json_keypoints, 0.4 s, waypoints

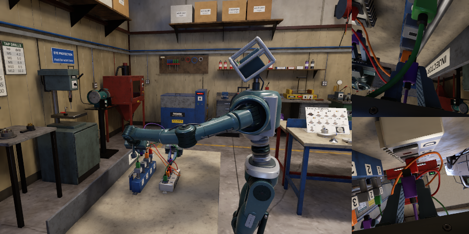R 487 78 102, -13 92 -38, -99 -14 -1, 19. L 610 224 191, 11 -71 -70, 99 14 0, 19. Base. Camera 20 1297 628, 33 -92 -20, -94 -34 0
{"right": {"points": [502.1, -31.8, 147.4, 505.8, 80.9, 102.1, 467.4, 75.4, 101.8]}, "left": {"points": [596.7, 309.3, 274.8, 628.7, 226.8, 191.5, 590.3, 221.1, 191.3]}, "base": [0.0, 0.0, 0.000]}

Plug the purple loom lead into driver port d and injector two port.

{"right": {"points": [497.4, -35.2, 132.8, 491.6, 76.6, 88.3, 471.8, 73.7, 88.2]}, "left": {"points": [590.1, 313.5, 248.3, 613.6, 229.6, 165.2, 593.9, 226.5, 165.1]}, "base": [0.0, 0.1, 0.000]}
